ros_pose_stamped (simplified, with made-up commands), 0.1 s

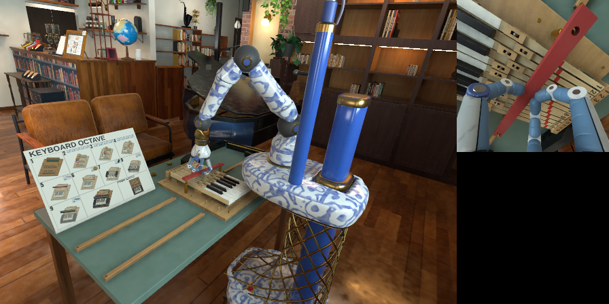R 381 208 82, 4 -3 -100, 100 2 4, 14, tips 0 -23 133, 7 9 130, -7 9 129. Base. Camera -363 1015 650, 54 -75 -38, -79 -61 8
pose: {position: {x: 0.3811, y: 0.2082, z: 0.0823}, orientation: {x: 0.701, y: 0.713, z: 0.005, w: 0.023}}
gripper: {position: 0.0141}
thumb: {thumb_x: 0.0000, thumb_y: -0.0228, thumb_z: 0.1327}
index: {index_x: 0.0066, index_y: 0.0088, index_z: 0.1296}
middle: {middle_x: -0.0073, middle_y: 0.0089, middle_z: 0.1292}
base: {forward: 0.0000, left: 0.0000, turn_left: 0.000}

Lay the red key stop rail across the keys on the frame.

pose: {position: {x: 0.3811, y: 0.2084, z: 0.0711}, orientation: {x: 0.700, y: 0.713, z: 0.005, w: 0.023}}
gripper: {position: 0.0002}
thumb: {thumb_x: 0.0000, thumb_y: -0.0126, thumb_z: 0.1266}
index: {index_x: 0.0023, index_y: 0.0013, index_z: 0.1244}
middle: {middle_x: -0.0030, middle_y: 0.0014, middle_z: 0.1240}
base: {forward: 0.0000, left: -0.0001, turn_left: 0.000}
